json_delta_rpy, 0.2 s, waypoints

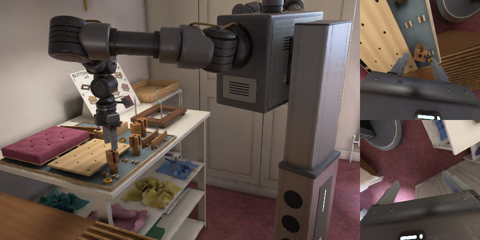R 428 -400 253, 0 0 -100, 100 -1 0, 110. L 444 379 126, 0 0 -100, -97 24 0, 60. Base. Camera -472 964 575, 66 -68 -33, -72 -69 -3

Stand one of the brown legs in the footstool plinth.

{"right": {"position": {"x": 0.6, "y": 0.1, "z": 0.4}, "rotation": {"roll": 0.1, "pitch": -0.1, "yaw": 0.9}}, "left": {"position": {"x": -1.2, "y": -0.3, "z": -22.0}, "rotation": {"roll": 0.0, "pitch": 0.0, "yaw": 0.2}}}
